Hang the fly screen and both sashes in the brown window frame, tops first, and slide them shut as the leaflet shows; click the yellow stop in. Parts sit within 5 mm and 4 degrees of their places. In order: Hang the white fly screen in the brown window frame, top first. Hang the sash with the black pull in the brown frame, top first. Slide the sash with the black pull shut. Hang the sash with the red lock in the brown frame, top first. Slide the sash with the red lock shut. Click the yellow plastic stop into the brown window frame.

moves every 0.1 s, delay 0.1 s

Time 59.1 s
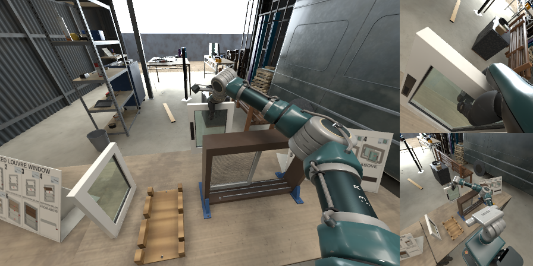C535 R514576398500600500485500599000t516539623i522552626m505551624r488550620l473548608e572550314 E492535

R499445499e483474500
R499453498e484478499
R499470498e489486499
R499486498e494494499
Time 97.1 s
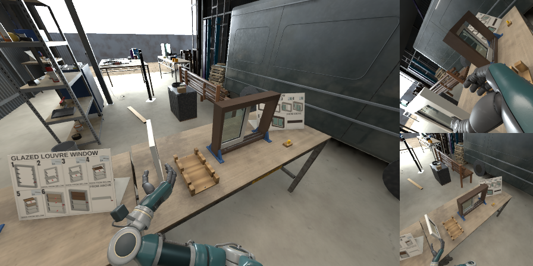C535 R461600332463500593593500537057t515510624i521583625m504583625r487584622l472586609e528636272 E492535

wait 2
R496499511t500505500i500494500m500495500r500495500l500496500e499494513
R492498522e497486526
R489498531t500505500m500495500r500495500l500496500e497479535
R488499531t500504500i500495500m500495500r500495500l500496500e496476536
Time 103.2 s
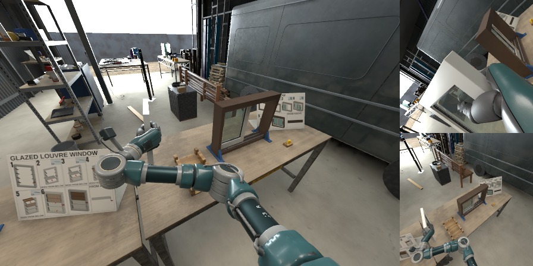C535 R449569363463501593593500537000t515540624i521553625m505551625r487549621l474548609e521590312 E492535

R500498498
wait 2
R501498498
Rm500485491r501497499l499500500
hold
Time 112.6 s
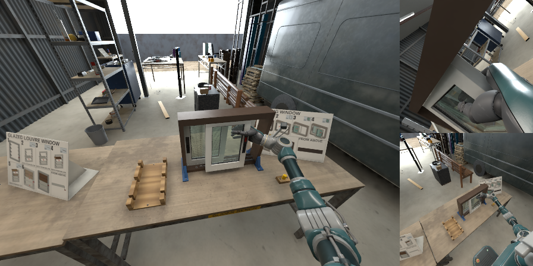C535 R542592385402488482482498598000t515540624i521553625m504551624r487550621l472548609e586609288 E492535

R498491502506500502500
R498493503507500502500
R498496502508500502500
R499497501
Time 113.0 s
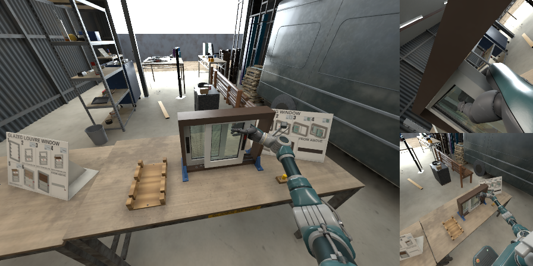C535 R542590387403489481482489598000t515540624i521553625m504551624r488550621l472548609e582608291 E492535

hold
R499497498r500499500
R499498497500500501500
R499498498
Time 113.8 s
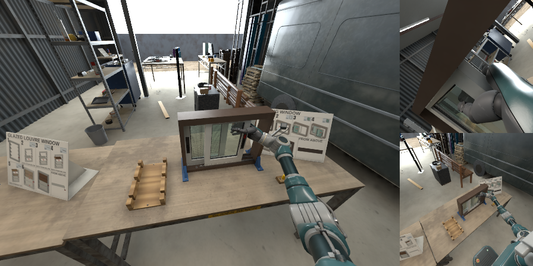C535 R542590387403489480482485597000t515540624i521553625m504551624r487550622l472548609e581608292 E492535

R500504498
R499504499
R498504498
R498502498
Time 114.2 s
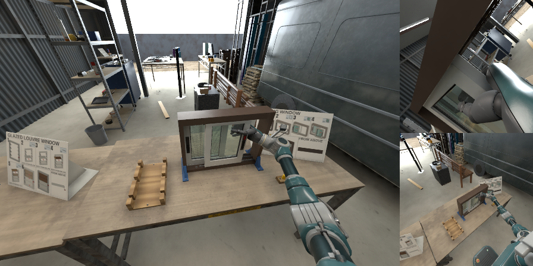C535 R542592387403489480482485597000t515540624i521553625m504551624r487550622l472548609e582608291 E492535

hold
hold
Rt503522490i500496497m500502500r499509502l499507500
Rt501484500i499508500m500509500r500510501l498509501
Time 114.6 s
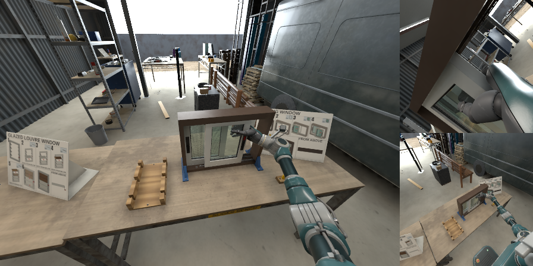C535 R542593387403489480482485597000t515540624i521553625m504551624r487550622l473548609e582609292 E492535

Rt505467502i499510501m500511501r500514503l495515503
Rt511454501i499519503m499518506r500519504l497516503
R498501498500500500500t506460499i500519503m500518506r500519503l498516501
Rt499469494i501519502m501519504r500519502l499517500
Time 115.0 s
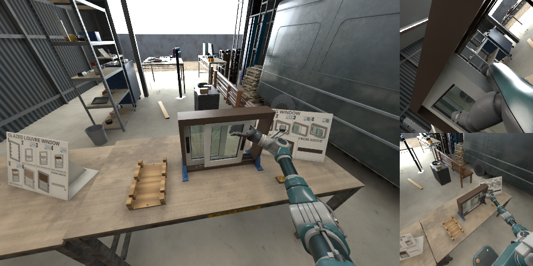C535 R542593387403488480482485597048t523505626i520569627m503567628r487569626l468566612e581609292 E492535

Rt493475492i502519500m501520502r499519500l501517498
Rt493481492i502519499m501520501r499519499l502517497
Ri502518497m500520499r499519497l503515496
Ri502515496m500520498r499519496l500514495
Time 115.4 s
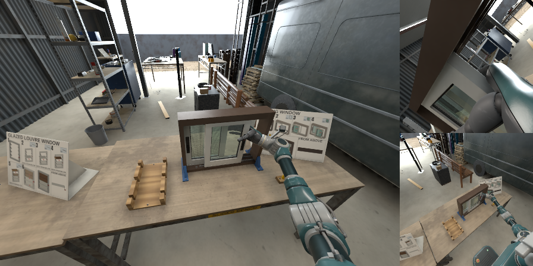C535 R542593387403489480482485597094t518480620i522590628m504589632r486590627l469585610e581609292 E492535

Ri501512496m500520496r499519494l499512495
Ri501514495m500520495r499518493l498509495
Ri501514494m500519493r499518491l497510494
R501499499499503499500i501513494m500519492r499517490l497509494
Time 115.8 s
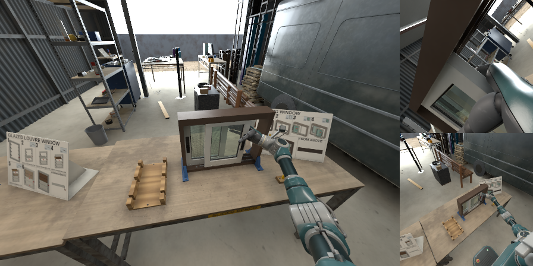C535 R542593387403489480482485597096t516474617i523608623m504614628r485614621l469601604e581609292 E492535

R504498499496508496500i501511494m500518490r499516489l497511492
R507498499493512494500i501510494m500517489r499515488l497510492
R510497499491514493500i501508494m500517487r499514487l497510491
R511498499492516494500i501507494m500516486r499510490l497509491
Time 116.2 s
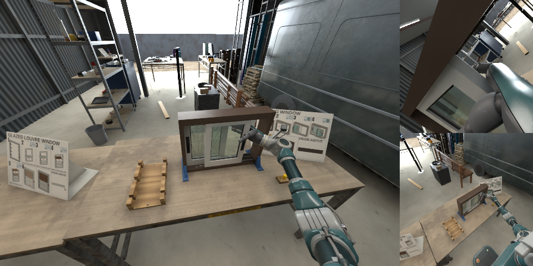C535 R544593388401494492492492599096t516474617i525625614m504640615r483637606l465615594e588610285 E492535

R511498499494517495500i501507494m500511489l497507492
R511500498496518497500i501510491
R512501498498519499500i501511490
R512504495499519500500i501510489
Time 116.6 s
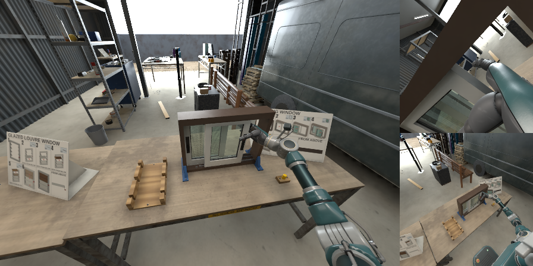C535 R548593389401500513513499599096t516474617i526633607m504653602r483645598l462622586e595610277 E492535

R511505490500517501500
R509506479501513501500e518499468
R505508465501507502500e515503461
R502511455501502502500e509509456
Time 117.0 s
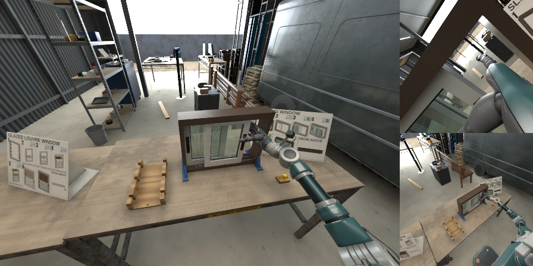C535 R554595386407499536536500593096t516474617i527643597m504653602r483645598l461623585e603610266 E492535

R500513452501500503500e501516454
R497516454502500503500
R493521457502500504500
R487524462502500504500
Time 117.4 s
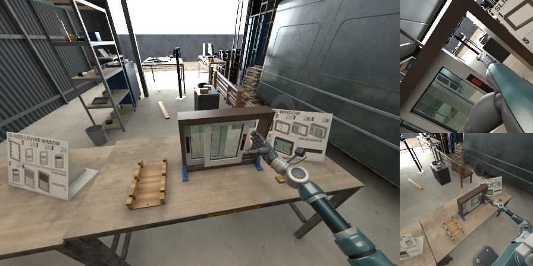C535 R554600369408496539539500592096t516473617i527643597m504653602r483645598l461623585e605613248 E492535

R479524467502499504500
R467521474502499504500
R454518481502498504500
R445515487501498504500
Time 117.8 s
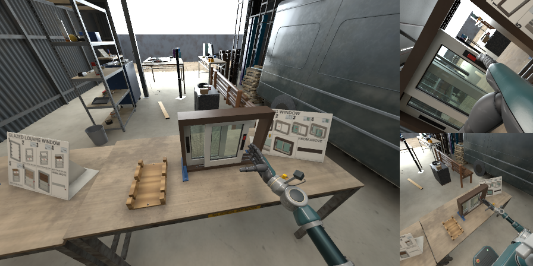C535 R547610356408490538539500592096t516473617i527643596m504653602r483645598l461623585e595625234 E492535

R443513489501499503500
R444513489501499503500e474516499
R444513488502499503500e468518498
R443513489502499503500e462519497
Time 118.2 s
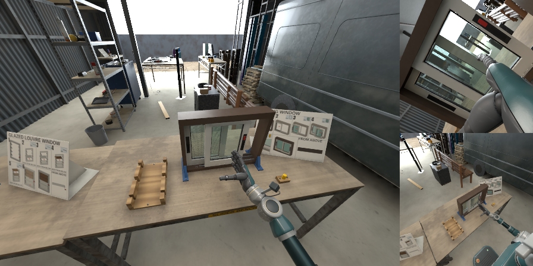C535 R525615351408485537537500593096t516473617i527643596m504653602r483645598l461623585e584633233 E492535

R443513489501499503500e455520495
R445512491501499502500e453518496
R448510496501499502500e455514500
R455507505e464510510
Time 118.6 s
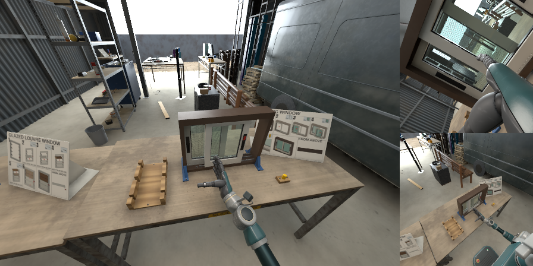C535 R503620347408480535536500593096t516473617i527643596m504653602r483645598l461623585e567640231 E492535

R464504515
R477501521
R491500524
R504500520
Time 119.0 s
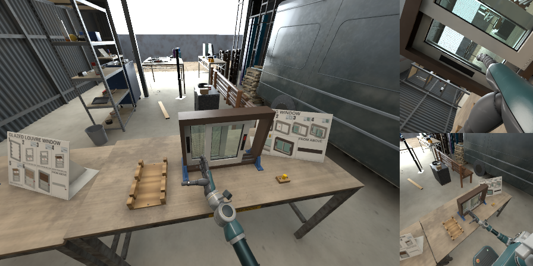C535 R488622353408479534535500594096t516473617i527643596m504653602r483645598l461623585e555644240 E492535

R515499512
R523499505500500500500
R528499503
R531500504i500501500m501502498
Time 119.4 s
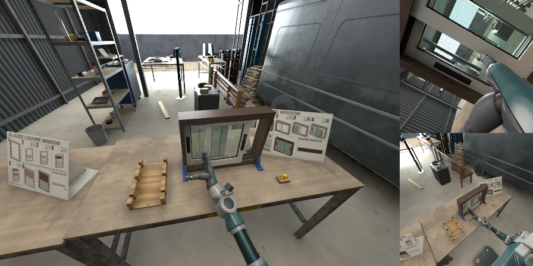C535 R492622358408479534535500594096t516473617i527643597m504652604r483645598l461623585e557643242 E492535

R534500506i500500501m503506494
R532500505m504508490
R530500505i500502497m504510487
R525500503m502509487e512497500
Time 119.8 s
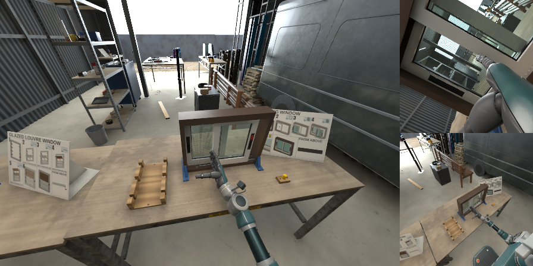C535 R505622360408479534534500594096t516473617i527642599m505652604r483645598l461623585e561642242 E492535

R520500503i500501498m500509486e510497500
R515499502m497505492e507498500
R511499501i500500501m495501499
R509500501m494497505
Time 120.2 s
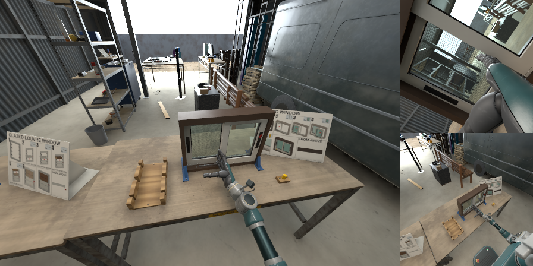C535 R512622361408479533534500594096t516473617i527643596m506658596r483645598l461623585e564641242 E492535

Rm495495507
R500501499m497495506
R491500497i500502497m501496504
R488499497i500505493m504500500
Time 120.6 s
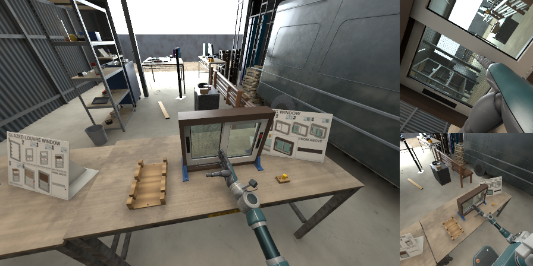C535 R514622361408479534535500594096t516473617i527643598m500652604r483645598l461623585e565641242 E492535

Ri500501497m504503496
R497499499i500499501
Rm501502497
hold
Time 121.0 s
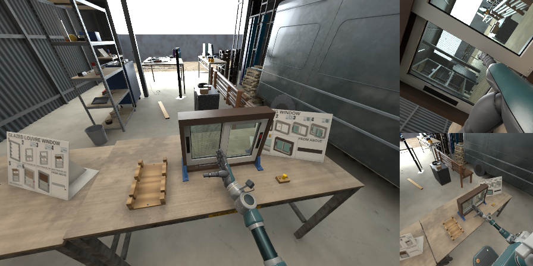C535 R511622361408479534535500594096t516473617i527645595m504652603r483645598l461623585e564641242 E492535

Ri500499501
hold
R499500499
hold
hold
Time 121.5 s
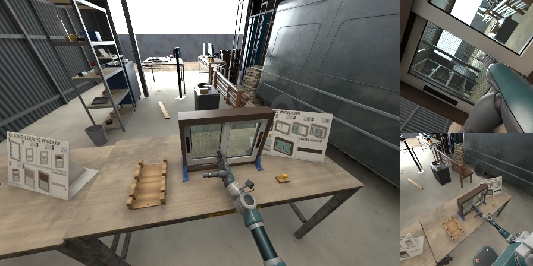C535 R511622361408479534535500594096t516473617i527643596m504653602r483645598l461623585e564641242 E492535

hold
R499499491
R500499481
R500500473
R500500470
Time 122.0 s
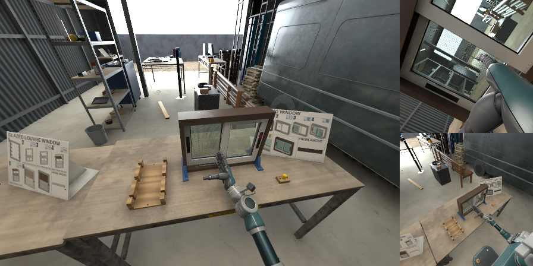C535 R512622356409479535535500594096t516473617i527643596m504653602r483645598l461623585e564642238 E492535

R499500472
R500499476
R500499486
R499500494
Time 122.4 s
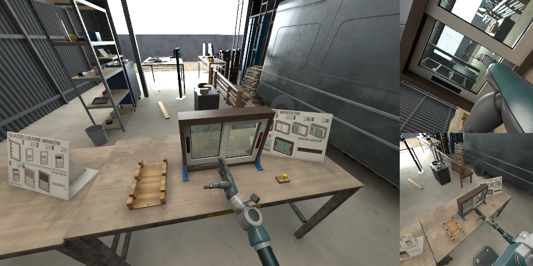C535 R512622346409479535535500593096t516473616i527643596m504653602r483645598l461623585e564641227 E492535

hold
R499500499
hold
Ri499498503m500499501
Rt500503501i496492509m499482515r500491508l501499502
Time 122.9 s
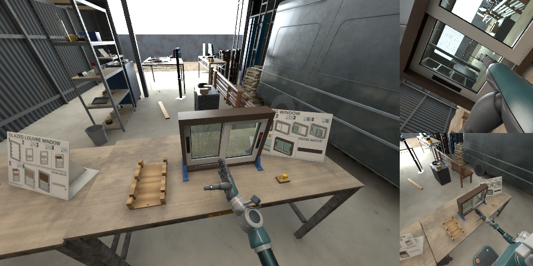C535 R512622346409479534535500594096t516473616i527643596m504653602r483645598l461623585e564641227 E492535

Rt500508504i492478520m499428521r502452523l503483513
Rt499513506i490469523m501398489r505409505l512440516
Rt499513505i492475516m503414460r507409466l516420486
Rm502460456r506444447l514437464
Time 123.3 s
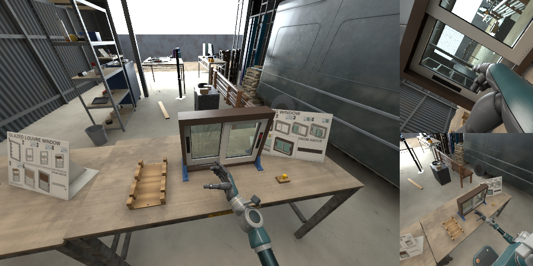C535 R512623346408479534535500594084t515484622i516614620m505552600r487556606l473566601e564641227 E492535

Ri499491504m501491478l506473460
Rm500498493l501496481
Rt502500501m500500495r500500496l500500496
R505500498498503499500t500508501i500494502l500500497
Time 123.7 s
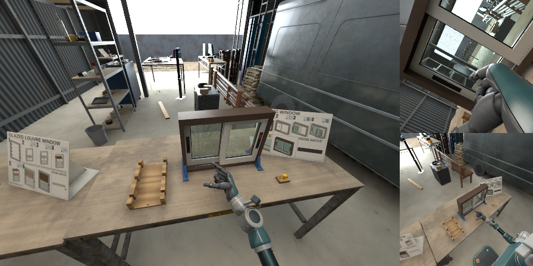C535 R512623346408479534535500594071t515488623i515606624m506543577r490540567l479539562e564641227 E492535

R515501495495508499500t500514502i500489502
R526503493493512498500t499515501i500489501
R531503492492515498500i500488500
R532503494491517498500i500489500e566465502
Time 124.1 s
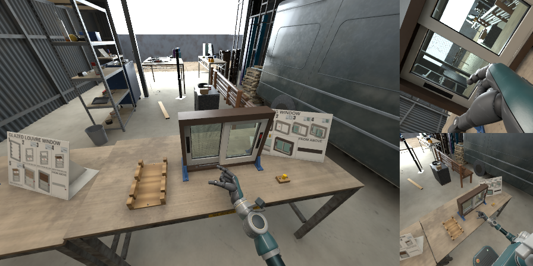C535 R521624345414485549549507587049t515504626i515593625m506544575r490540566l479539560e578635223 E492535

R532504495491518498500t500502498i500488500e557465506
R531505497490517498500t500507500i500488500e539472505
R530506497490517498500t500512500i500489500
R530505498490517498500t500511500i500495500
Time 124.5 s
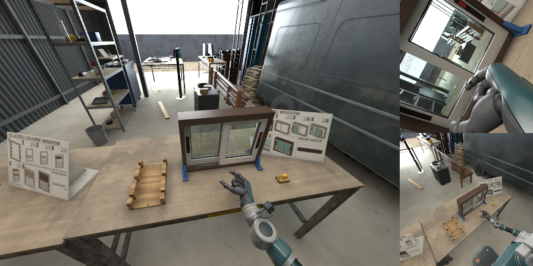C535 R533626344426493567566515574038t515508625i515579625m506544575r490540566l479539559e594625225 E492535

R530506499490517497500t500509500i500496500
R529506501490517498500t501508499i501488498m500500499r500500499l500500499
R528506502490518498500t500499500i500498500r499500500l501500500
R528505503490518498500t500501500i500498500r500500501
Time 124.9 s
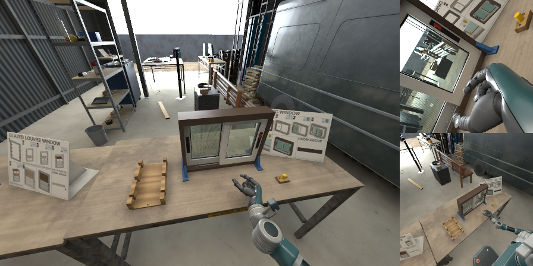C535 R546629345444506583581521554022t515520624i516570625m506544574r490540566l478539559e600620226 E492535

R528505503490517498500i499505501m500500501r500500501l500500501
R528506504489517498500
R527505504489517498500
R526505505490517498500
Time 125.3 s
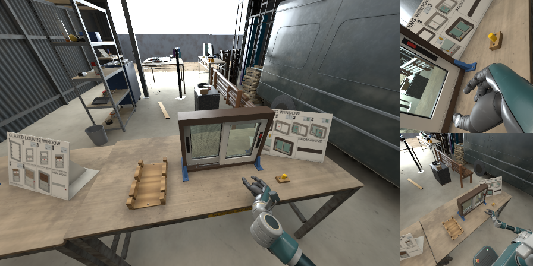C535 R559632346465520592592525530024t515519624i515573626m506544575r490540566l478539560e600620229 E492535

R526505506490517499500
R526505506490517499500
R525504506489517498500
R525504506489517498500
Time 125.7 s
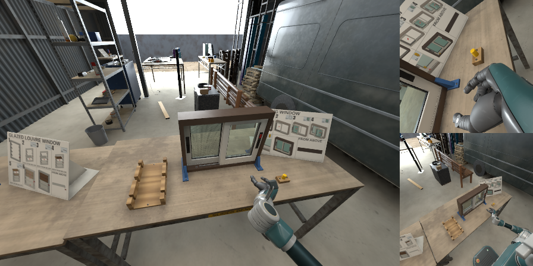C535 R570635349487533593597526504024t515519624i515574626m506544575r490540566l478539560e597624235 E492535

R525503506489517498500e483513522
R525503506490517498500e476516521
R523503506490517498500e471518522
R524502506489517498500e470516524
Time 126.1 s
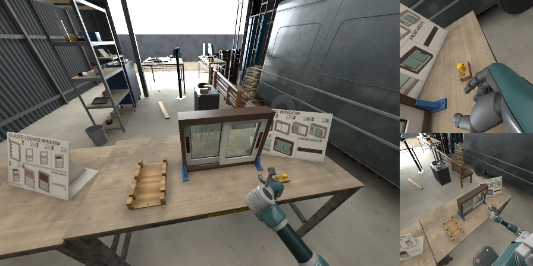C535 R581637351509547588595522478024t515519624i515574626m506544575r490540566l478539560e590629243 E492535

R524502506489517498500e471513527
R524502506489517498500e472509529
R523501506490517498500e473506531
R522500506489517498500e474503532
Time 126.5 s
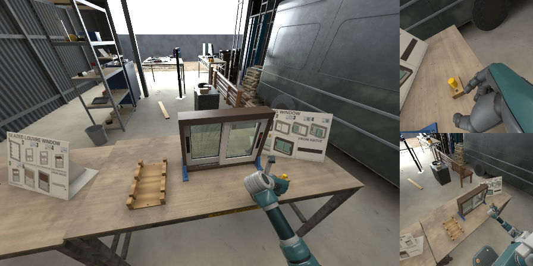C535 R592638353530559575587514454024t515519624i515574626m506544575r490540566l478539560e578634253 E492535

R522500506489517498500e475500534
R522500506489516498500e477497533
R520500505490515499500e479495531
R514499503493511499500e485495523
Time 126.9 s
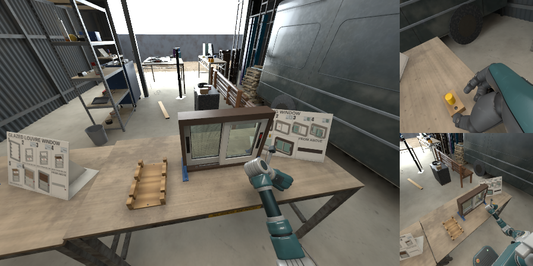C535 R602639355546569556575504434024t515519624i515574626m506544575r490540566l478539560e568634266 E492535

R506499501
hold
R500499498
hold
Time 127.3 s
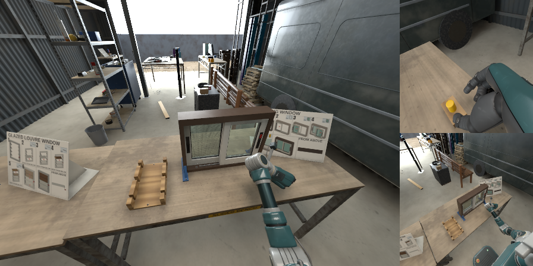C535 R605639356550571550570500429024t515519624i515574626m506544575r490540566l478539560e564633272 E492535

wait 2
R504504501e494501502
R509509504e488502503
R512514507e485502505
R513515507500501499500e487500506
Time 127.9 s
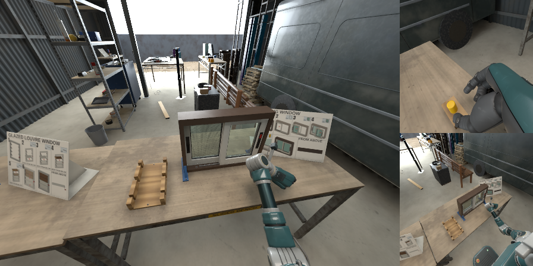C535 R606641357550571550570500429024t515519624i515574626m506544575r490540566l478539560e562634272 E492535

R512513506e493499506
R509510505
R506507504
R504505503
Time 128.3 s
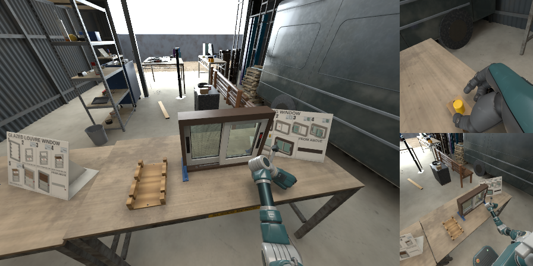C535 R612647360551571549570500428024t515519624i515574626m506544575r490540566l478539560e559633274 E492535

R502503502
hold
hold
hold
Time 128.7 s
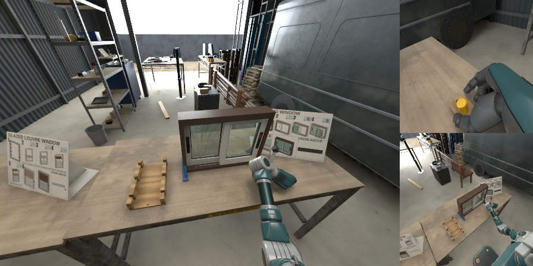C535 R612649361551571549570500428024t515519624i515574626m506544575r490540566l478539560e559633275 E492535

hold
R500498499500499500500t500504500i500496500
Rt500506500i500494500
hold
R500499499t500505500i500494500
Rt500504500i500494500
